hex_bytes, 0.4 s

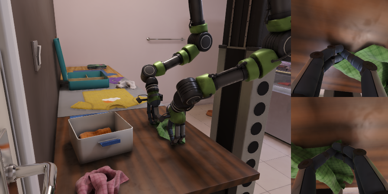R 42 409 975, 0 100 0, -36 0 93, 0, tips 0 -16 143, 12 -7 143, -12 -6 142. L 120 408 768, 0 100 0, -43 0 90, 0, tips 0 12 145, 12 0 145, -12 2 144. Base. Camera 425, 0 28 96, 100 -1 0

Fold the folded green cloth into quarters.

9107A94708096B082FFFF80080080080080080080080080093883C4778046B28BAFFF800800800800800800800800800800800800
